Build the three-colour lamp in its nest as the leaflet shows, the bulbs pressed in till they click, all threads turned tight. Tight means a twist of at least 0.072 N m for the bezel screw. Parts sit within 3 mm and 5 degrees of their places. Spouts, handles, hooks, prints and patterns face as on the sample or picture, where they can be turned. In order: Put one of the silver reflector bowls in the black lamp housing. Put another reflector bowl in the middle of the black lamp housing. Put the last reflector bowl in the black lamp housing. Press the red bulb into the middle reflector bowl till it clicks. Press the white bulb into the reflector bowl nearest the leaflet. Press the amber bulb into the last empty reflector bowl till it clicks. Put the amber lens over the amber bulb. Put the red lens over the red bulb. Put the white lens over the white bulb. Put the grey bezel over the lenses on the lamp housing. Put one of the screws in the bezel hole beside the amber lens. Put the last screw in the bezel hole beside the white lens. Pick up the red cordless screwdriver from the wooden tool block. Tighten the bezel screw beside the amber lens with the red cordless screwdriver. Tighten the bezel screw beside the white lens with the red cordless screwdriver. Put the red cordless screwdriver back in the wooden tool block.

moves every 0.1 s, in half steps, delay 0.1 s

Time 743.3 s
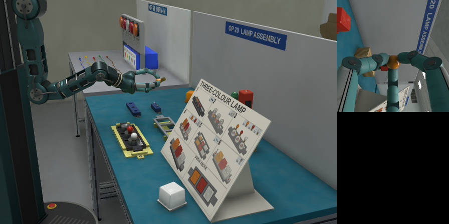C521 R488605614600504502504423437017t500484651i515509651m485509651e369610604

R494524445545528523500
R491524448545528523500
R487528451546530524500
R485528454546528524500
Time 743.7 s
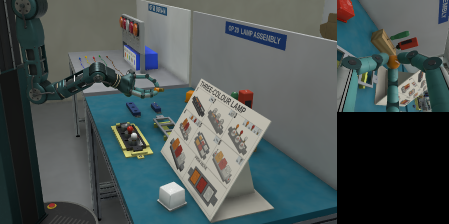C521 R486611602596524485500450414017t500484651i515509651m485509651e369610604

R482530459545528523500t500515492i479487486m518489489
R480530465545528523500
R475530469546528524500
R474528470546528524500
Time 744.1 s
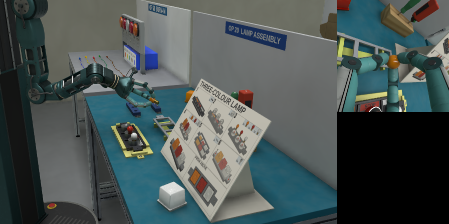C521 R481617595587544479489477403017t500483651i515509651m485509651e368610604

R472528477545526523500
R471526483546526524500
R468526486546526524500
R468522490546526524500
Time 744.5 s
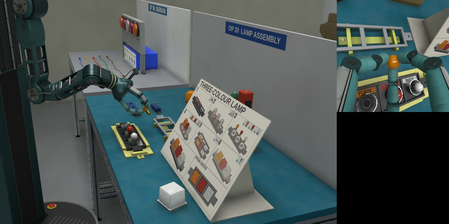C521 R474624591573566483471508405017t500483651i515509651m485509651e368610604

R467520495546524524500
R467516499548524522500
R466514504548524522500
R464510507548524525500
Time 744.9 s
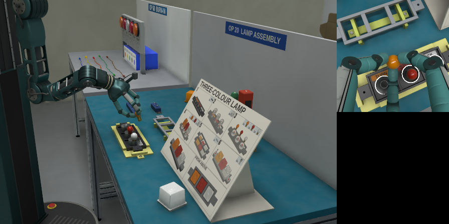C521 R465628591556583500448536422017t500483651i515509651m485509651e368610604

R464506510548522525500
R465502513549522523500
R469502513546520521500
R475502512537516517500
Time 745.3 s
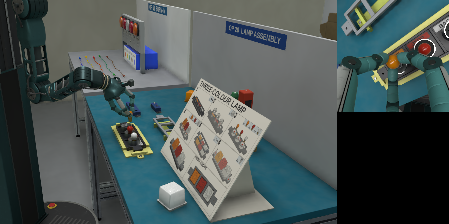C521 R459629594545587520432548444017t500483651i515509651m485509651e368610604

R482508509525510512500
R492518504
R499520502
hold
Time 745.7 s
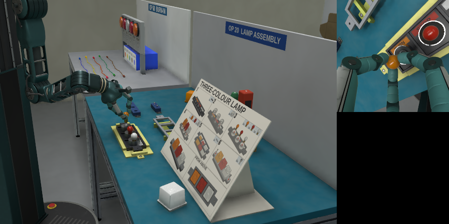C521 R456632596541587529427550453017t500483651i515509651m485509651e367610605

hold
hold
R501510498498500503500t500524486i469482476m528483480
R502520497498500506500t500528482i465479470m533480474
